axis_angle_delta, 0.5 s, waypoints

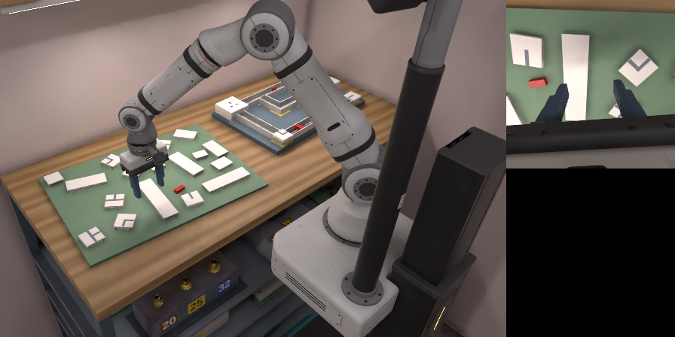R 481 337 966, -1 -1 -100, -4 100 -1, 60. Base. Camera -367 762 1744, 58 -54 -61, -66 -75 4

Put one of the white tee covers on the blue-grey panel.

position: -0.4 17.6 -1.7; rotation: 0.71 -0.42 -0.56 0.8
base: 0.0 0.0 0.0
